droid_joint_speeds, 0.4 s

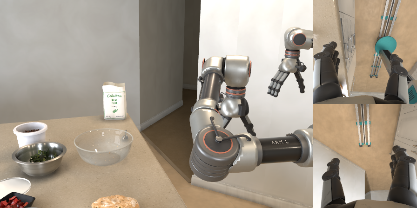R joints 112 0 -93 62 111 -97 -27, 645 19 261, 0 0 -100, 0 100 0, 126, tips 0 -75 145, 23 74 147, 0 74 147, -23 74 147. L joints -11 88 39 119 -78 115 -59, 329 453 213, 0 0 -100, 0 -100 0, 126, tips 0 76 145, 23 -74 147, 0 -74 147, -23 -74 147. Torso joints 691. Base. Camera -569 967 652, 91 -27 -30, -28 -96 0

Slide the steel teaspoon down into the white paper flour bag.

[0.00, 0.01, 0.00, 0.02, 0.00, 0.00, 0.01, 0.00, 0.000, 0.000, 0.000, 0.000, 0.000, 0.000, 0.000, 0.000, 0.000, 0.000, 0.000, 0.000, 0.00, 0.00, 0.01, 0.01, 0.00, 0.01, 0.01, 0.00, 0.000, 0.000, 0.000, 0.000, 0.000, 0.000, 0.000, 0.000, 0.000, 0.000, 0.000, 0.000, 0.000, 0.160, -0.001, 0.071]
